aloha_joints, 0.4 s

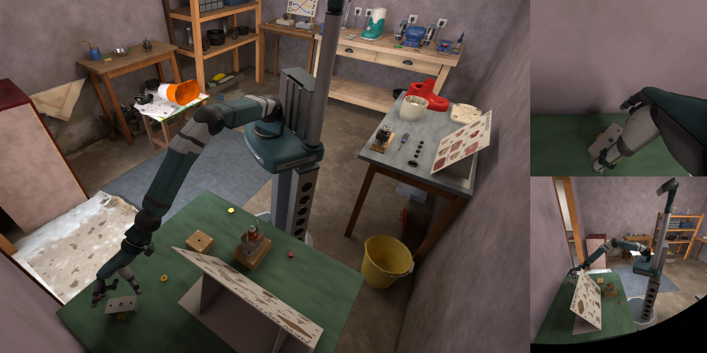R joints -29 67 64 -6 39, 738 419 87, 14 51 -85, 99 -2 15, 69, tips 15 -11 123, 16 104 124, 6 43 74. Torso joints 709. Base. Camera 508 912 883, -33 -67 -67, -91 42 2
[-0.512, 1.177, 1.124, -0.105, 0.674, 0.72, 0.015, -0.011, 0.123, 0.016, 0.104, 0.124, 0.006, 0.043, 0.074, 0.709, 0.000, 0.000, 0.000]

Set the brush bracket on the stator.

[-0.504, 1.188, 1.149, -0.144, 0.978, 0.72, 0.015, -0.010, 0.124, 0.016, 0.104, 0.125, 0.006, 0.044, 0.074, 0.709, 0.000, 0.000, 0.000]
